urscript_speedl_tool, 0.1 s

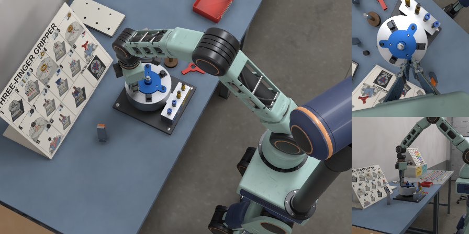R -123 1720 839, 0 100 0, 38 0 -93, 8. Base. Camera 1849, 1 92 39, 100 -1 0

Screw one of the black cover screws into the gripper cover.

speedl(in_tool([0.000, 0.000, 0.000, -0.04, -0.02, 1.61]), a=5)
rq_move(255)
set_base([0.000, 0.000, 0.00])
